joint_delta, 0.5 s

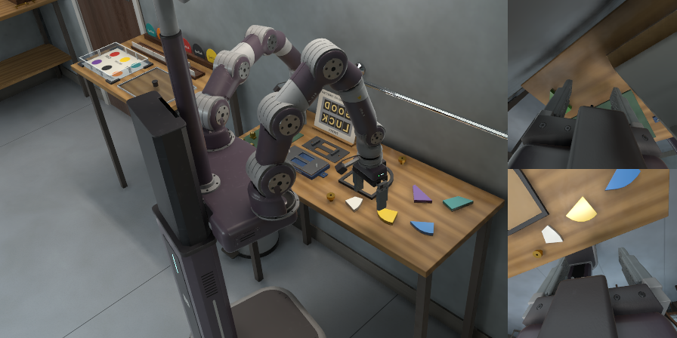R joints 6 16 20 124 0 19 -6, 351 -219 135, 0 0 -100, 0 -100 0, 94. L joints 26 59 12 68 0 41 -58, 511 405 36, -1 -1 -100, -53 -85 1, 73. Torso joints 681. Base. Camera -429 -1226 1226, 32 73 -60, 87 -48 -13

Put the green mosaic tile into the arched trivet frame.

R500501500499500500500500 L575527474449498551384500 B500500500
